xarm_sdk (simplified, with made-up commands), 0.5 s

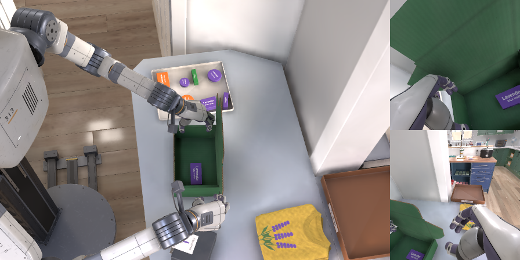R 636 -17 1140, -19 59 -79, 95 31 0, 26, tips 15 26 124, 23 67 125, 6 67 125, -10 40 67, -22 39 60. L 514 279 979, 0 0 -100, -90 -43 0, 70, tips 15 -4 124, 24 -89 126, 6 -90 125, -10 -40 66, -21 -39 60. Base. Camera 717 -522 2443, -12 47 -87, 96 28 2
right.set_servo_cartesian([635.6, -17.0, 1140.5, -179.7, -38.2, 107.6])
right.set_gripper_position(227)
right.move_thumb(15.2, 26.3, 124.5)
right.move_index(23.3, 67.0, 125.1)
right.move_middle(6.0, 66.9, 125.4)
right.move_ring(-10.1, 40.1, 66.5)
right.move_little(-21.6, 39.4, 59.8)
left.set_servo_cartesian([514.0, 278.9, 978.7, 180.0, -0.3, -64.5])
left.set_gripper_position(624)
left.move_thumb(14.9, -4.1, 124.3)
left.move_index(23.6, -89.3, 125.6)
left.move_middle(6.3, -89.9, 125.0)
left.move_ring(-9.8, -40.0, 65.8)
left.move_little(-21.3, -38.7, 59.5)
base.move(0.0, 0.0, 0.0)

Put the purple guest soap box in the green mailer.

right.set_servo_cartesian([635.9, -16.7, 1140.3, -179.6, -38.2, 107.5])
right.set_gripper_position(225)
right.move_thumb(15.2, 26.4, 124.5)
right.move_index(23.0, 67.4, 125.6)
right.move_middle(6.0, 67.1, 125.4)
right.move_ring(-10.2, 40.3, 66.0)
right.move_little(-21.4, 39.5, 59.8)
left.set_servo_cartesian([495.1, 393.3, 966.9, 179.9, 0.2, -58.5])
left.set_gripper_position(625)
left.move_thumb(14.9, -3.9, 124.3)
left.move_middle(6.3, -90.1, 125.0)
left.move_ring(-9.9, -40.1, 65.5)
left.move_little(-20.7, -38.9, 58.7)
base.move(0.0, -0.1, 0.0)
